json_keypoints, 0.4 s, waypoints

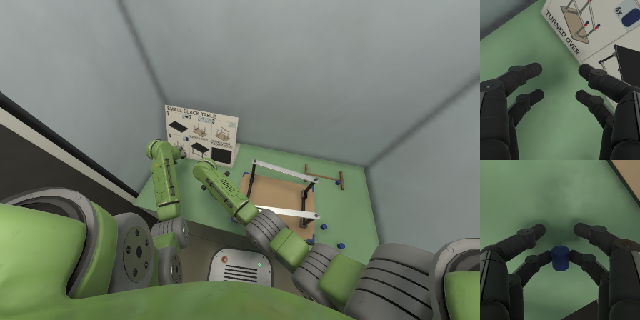R 420 169 50, 9 -4 -100, -78 -63 -4, 32, tips 19 -24 147, 18 24 147, -18 17 145, -18 -16 145. L 551 411 124, 45 20 -87, 65 -74 17, 41, tips 19 29 147, 18 -29 147, -18 -28 147, -18 29 147. Base. Camera 104 11 831, 56 7 -83, 12 -99 0
{"right": {"points": [410.2, 174.3, 169.1, 440.5, 185.3, 50.7, 400.5, 152.8, 48.7], "thumb": [18.6, -23.8, 146.8], "index": [18.4, 23.8, 146.6], "middle": [-18.4, 16.6, 145.0], "ring": [-18.4, -16.1, 144.8]}, "left": {"points": [496.5, 386.1, 227.9, 571.0, 387.9, 129.0, 530.8, 433.3, 118.7], "thumb": [18.5, 28.7, 146.7], "index": [18.4, -28.8, 146.7], "middle": [-18.4, -28.3, 146.8], "ring": [-18.4, 28.7, 146.8]}, "base": [0.0, 0.0, 0.000]}

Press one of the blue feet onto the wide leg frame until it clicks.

{"right": {"points": [399.6, 120.6, 201.1, 473.8, 116.7, 103.3, 438.4, 80.7, 91.6], "thumb": [18.6, -24.0, 146.8], "index": [18.4, 23.7, 146.9], "middle": [-18.4, 0.9, 138.3], "ring": [-18.4, -0.7, 138.2]}, "left": {"points": [496.4, 385.9, 227.9, 571.1, 387.6, 129.1, 530.5, 433.6, 118.7], "thumb": [18.5, 28.9, 147.0], "index": [18.4, -29.4, 147.0], "middle": [-18.4, -28.7, 146.9], "ring": [-18.4, 29.2, 146.9]}, "base": [0.0, 0.2, 0.000]}
